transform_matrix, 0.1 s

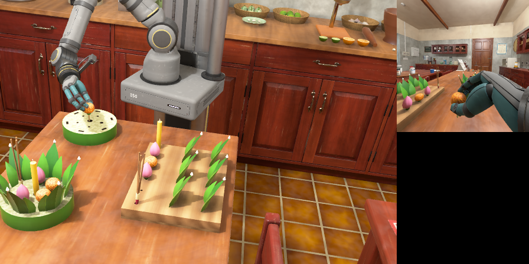R 480 -16 133, 16 80 -58, 92 9 38, 26, tips 13 19 104, 17 56 105, 4 58 105. Camera 1354 632 678, -82 -29 -49, -39 92 9
matrix: -0.358 0.920 0.159 0.480 0.591 0.092 0.801 -0.016 0.723 0.381 -0.577 0.133; gripper: 0.026; thumb: 0.013 0.019 0.104; index: 0.017 0.056 0.105; middle: 0.004 0.058 0.105

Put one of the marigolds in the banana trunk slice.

matrix: -0.298 0.927 0.229 0.449 0.621 0.006 0.784 -0.070 0.725 0.376 -0.577 0.125; gripper: 0.011; thumb: 0.014 0.025 0.103; index: 0.017 0.052 0.104; middle: 0.004 0.056 0.104
